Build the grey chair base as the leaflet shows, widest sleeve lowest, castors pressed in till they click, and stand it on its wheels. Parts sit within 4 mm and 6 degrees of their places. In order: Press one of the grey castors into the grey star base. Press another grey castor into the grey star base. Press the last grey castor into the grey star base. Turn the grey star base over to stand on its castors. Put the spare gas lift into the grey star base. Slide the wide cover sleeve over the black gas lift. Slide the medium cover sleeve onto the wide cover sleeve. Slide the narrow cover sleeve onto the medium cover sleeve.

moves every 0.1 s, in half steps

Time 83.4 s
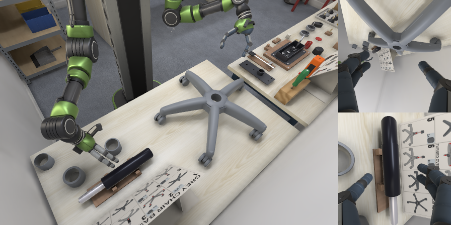C556 R449683321566569472547432443087t500447645i512552647m488552646e420623413 L587642445462564433591514462095t500557646i512444647m488445647e514636509

R492522497
hold
hold
hold
hold
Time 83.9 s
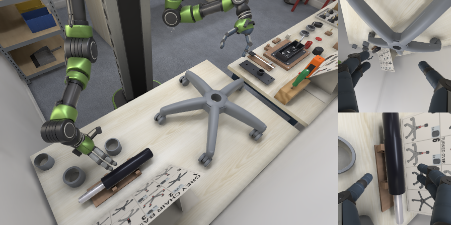C556 R448686320566570471545433441087t500447645i512552647m488552646e420623411 L587643445462564433591514462095t500557646i512444647m488445647e514636509

hold
R501498501
R503498500
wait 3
R506504500t500505500i500496500m500495500
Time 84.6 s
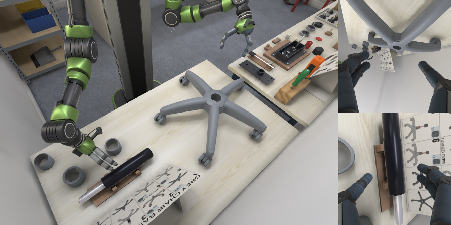C556 R448686320566570471545433441087t500447645i512552647m488551646e420623411 L587643445462564433591514462095t500557646i512444647m488445647e514636509

R514512498i500495500
R527526494501500499500t500505500i500495500m500495500
R537536494t500505500i500495500m500495500
R546542491t500505500i500495500m500495500
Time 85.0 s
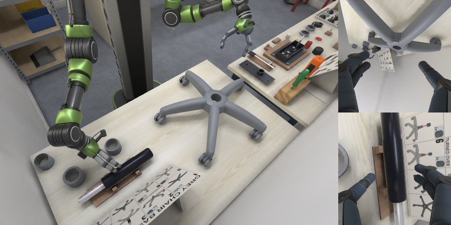C556 R453690319566570472545433441074t500454645i512546646m488545646e421621409 L587643445462564433591514462095t500557646i512444647m488445647e514636509

R546544491501498499500t500505500i500495500m500495500
R540538491t500505500i500495500m500495500
R533530492t500505500i500495500m500495500
R522522494t500505500i500495500m500495500
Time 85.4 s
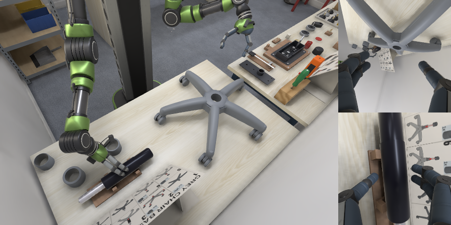C556 R459696317567569473545433441064t500459645i512541646m488540646e424618404 L587643445462564433591514462095t500557646i512444647m488445647e514636509

R514514498t500505500i500495500m500495500
Rt500505500i500495500m500495500
Rt500505500i500495500m500495500
Rt500505500i500495500m500495500
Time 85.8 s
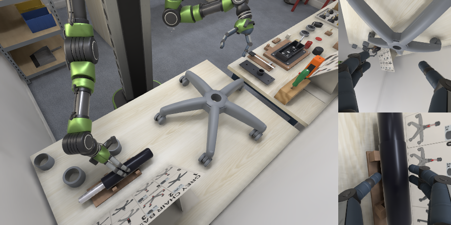C556 R460698317567569473545433441052t500466645i512534647m488535647e425616402 L587643445462564433591514462095t500557646i512444647m488445647e514636509

Rt500505500i500495500m500500501
Rt500501500i500495500m500501500
Rt500504499i500497499m500495499
R500496503t500513497i500490498m500487498
R500492503t500522493i500483496m500481496
R497480505t500524492i500481495m500480495
R495464510499500499500t500524492i500481495m500480495
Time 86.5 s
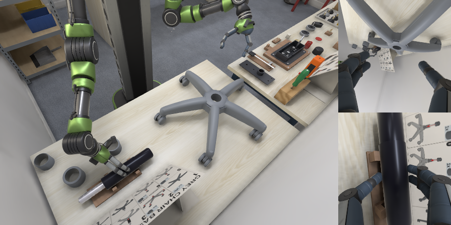C556 R460698317566570473545434441046t500469645i512531646m488533647e425617403 L587643445462564433591514462095t500557646i512444647m488445647e514636509

R496442517496498498500
R503426524492494500500t500524493i500485497m500480495
R528418537483486502500t500512497m500489498
R551416548477476504500t500506500i500494500m500493500
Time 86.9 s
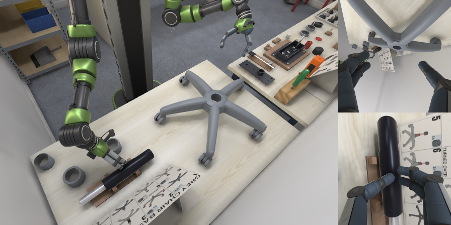C556 R461687320567569472547431445004t500492638i512513642m488513642e425622411 L587642445462564433591514462095t500557646i512444647m488445647e514636509

R569416556469470504500t500487507i500508504m500508504
R557436546476476503500t500492507i500503504m500503504
R535462530484484501500t500495505i500502503m500501503
R512484513
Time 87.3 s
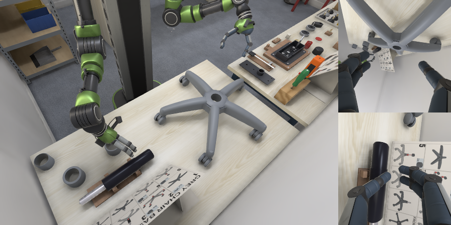C556 R470677327569567472555426460015t500484645i512517646m488517646e427628421 L587643445462564433591514462095t500557646i512444647m488445647e514636509

Rt500504500i500496500m500496500
Rt500505500i500495500m500495500
Rm500495500
Rt500504500i500495500m500495500
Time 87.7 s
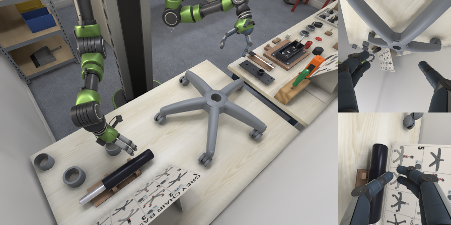C556 R471676327570566472555426463005t500489645i512512646m488511647e427628422 L587643445462564433591514462095t500557646i512444647m488445647e514636509

Rt500500501i500501500m500501500
R496498501500502500500t500488500i500510500m500511500
R490500498503502500500t500479500i500519500m500520500
R479502495506506500500t500477500i500525500m500525500
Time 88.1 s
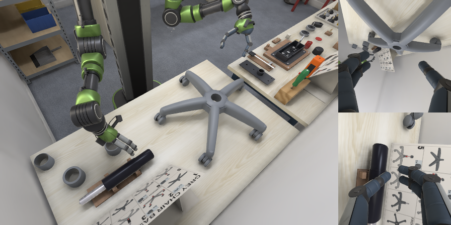C556 R470676327570566472555426462022t500480646i512519647m488519647e427628422 L587643445462564433591514462095t500557646i512444647m488445647e514636509

R469504490507508499500t500473500i500526500m500527500
R462506488510512499500t500474500i500526500m500525500
R455506486511514498500
R455508486513514499500t500491499
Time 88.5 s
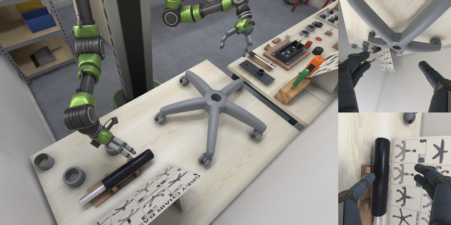C556 R466677326569567472553427457077t500452646i512546647m488546647e425627419 L587643445462564433591514462095t500557646i512444647m488445647e514636509

R457510488510512499500
R460512488508510500500i500501500
R464516490507508499500
R467518490506506500500m500501500
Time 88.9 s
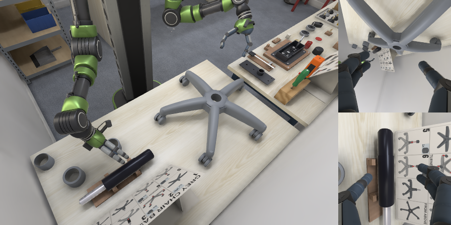C556 R458679323567568471549430448088t500447645i512552647m488551647e423625416 L587643445462564433591514462095t500557646i512444647m488445647e514636509

R471518491506506500500
R471518491506506500500
R471518491506506500500
R472520493504506499500
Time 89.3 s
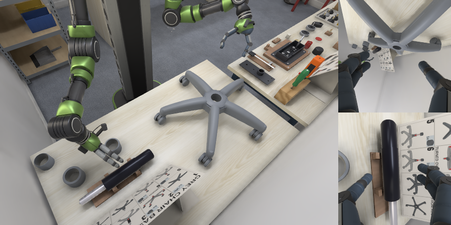C556 R453682321566569471547432444088t500447645i512552647m488552647e422624414 L587643445462564433591514462095t500557646i512444647m488445647e514636509

R472518493504506499500
R476514494
R482510495503504500500
R489506497
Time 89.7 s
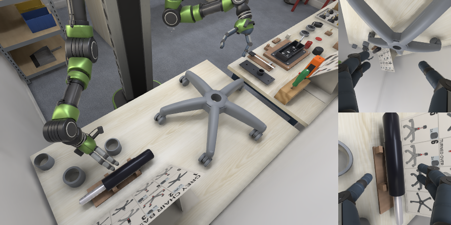C556 R449685320566569471545433442088t500447645i512552647m488552647e421623412 L587643445462564433591514462095t500557646i512444647m488445647e514636509

hold
hold
hold
R506504500t500502500i500499500m500499500
R513512496t500506500i500496500m500496500
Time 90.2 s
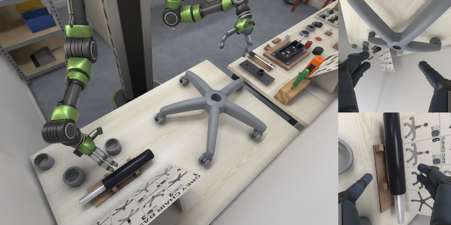C556 R449686320565570471545433441088t500447645i512552647m488552647e420623411 L587643445462564433591514462095t500557646i512444647m488445647e514636509

R526524493
R535534488500498500500t500506500i500496500m500496500
R542542484t500505500i500495500m500496500
R543546483t500505500m500496500
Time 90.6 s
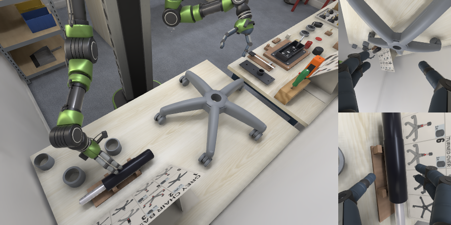C556 R454691318566570471545433441076t500454645i512547647m488547647e422620407 L587643445462564433591514462095t500557646i512444647m488445647e514636509

R542542484t500505500i500495500m500495500
R537536488t500505500i500495500m500495500
R527526492t500505500i500495500m500495500
R520518495t500505500i500495500m500495500
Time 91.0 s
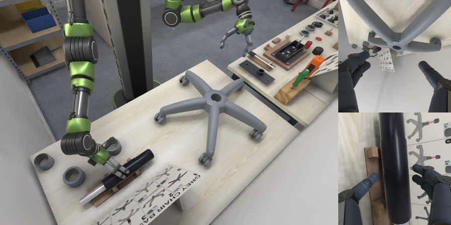C556 R460698315566570471545433441064t500460645i512542647m488542647e425615401 L587643445462564433591514462095t500557646i512444647m488445647e514636509

R511510498t500505500i500495500m500495500
Rt500505500i500495500m500495500
Rt500505500i500495500m500495500
Rt500505500i500495500m500495500
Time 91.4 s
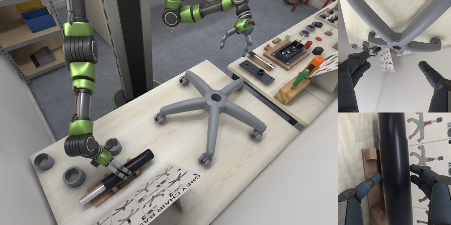C556 R461699314566570471546433441053t500466645i512536647m488536647e426614399 L587643445462564433591514462095t500557646i512444647m488445647e514636509

Rt500505500i500499500m500499500
Rt500501500i500499500m500499500
Rt500509498i500492499m500492499
Rt500517495i500484497m500484497
R499498501500498500500t500523492i500479495m500479495
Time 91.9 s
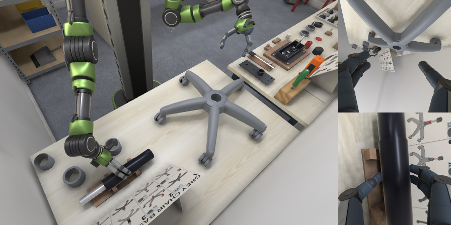C556 R462699314566570471546433441048t500470645i512535647m488535647e426614399 L587643445462564433591514462095t500557646i512444647m488445647e514636509

hold
R497488503t500523492i500479495m500479495
R495478507t500523493
R494460508m500480495
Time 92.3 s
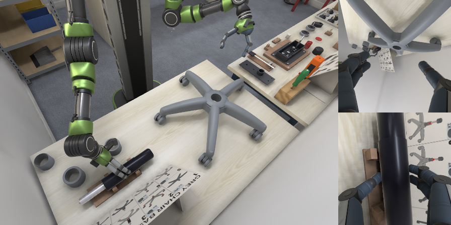C556 R461699315566570472546433441047t500469645i512533647m488533647e426614399 L587643445462564433591514462095t500557646i512444647m488445647e514636509

R495440512497498500500
R507424523493494501500t500525492i500482496m500482496
R524418535486488502500
R547408549477478502500
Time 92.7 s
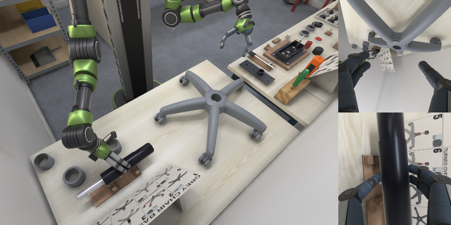C556 R463688318566570472549432446047t500469645i512533647m488532647e426620408 L587642445462564433591514462095t500557646i512444647m488445647e514636509

R566404559469470504500
R580402565463464504500
R587404570460462503500
R588406571459460502500
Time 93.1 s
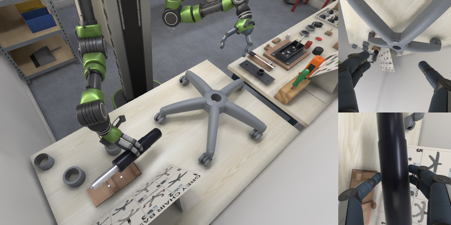C556 R476674328570566472559425471047t500469645i512532647m488532647e428628422 L587643445462564433591514462095t500557646i512444647m488445647e514636509

R590408570459460502500
R590412570457458500500
R591414572457458500500
R591420572457458500500
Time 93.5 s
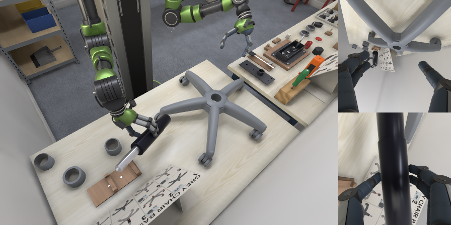C556 R491660339575561474563423503047t500468645i512532647m488532647e430632433 L587643445462564433591514462095t500557646i512444647m488445647e514636509

R591422572459460499500
R591426572459460499500
R589430573458460498500
R589436573458460498500
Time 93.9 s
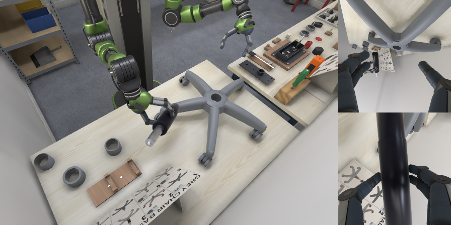C556 R506649351580555478559427535047t500468645i512532647m488532647e431633440 L587643445462564433591514462095t500557646i512444647m488445647e514636509

R588440571458460498500
R590444570458460498500
R591448572456460496500
R591454572456460496500
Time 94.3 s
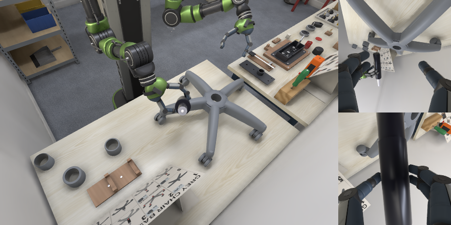C556 R521641362585550484548439563047t500469645i512532647m488532647e432634445 L587643445462564433591514462095t500557646i512444647m488445647e514636509

R589456573455462495500
R589462573456462493500
R589464573456462493500
R591468572456462493500
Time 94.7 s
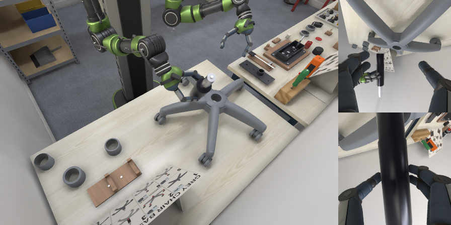C556 R537635374589545491530457585047t500469645i512533647m488532647e433635448 L587643445462564433591514462095t500557646i512444647m488445647e514636509

R591472572455464492500
R592476573455464489500
R592478573455464489500
R589480573455466489500
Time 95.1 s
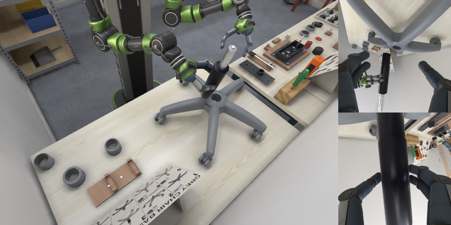C556 R552632385592539499510479597047t500469645i512533647m488532647e435635450 L587643445462564433591514462095t500557646i512444647m488445647e514636509

R585484568458468489500
R570494558464474490500
R553502544474480491500
R530508527483488493500
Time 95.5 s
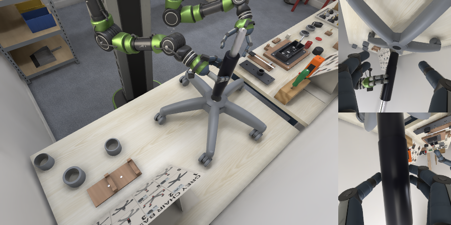C556 R564632394593536505495498600047t500469645i512533647m488533647e438634450 L587643445462564433591514462095t500557646i512444647m488445647e514636509

R512508513
hold
R497500503
hold
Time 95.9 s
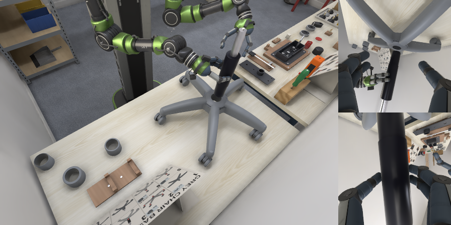C556 R565634395594535506494500600047t500469645i512533647m488533647e438634450 L587643445462564433591514462095t500557646i512444647m488445647e514636509

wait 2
R496494501
hold
R493494501
R492494500
hold
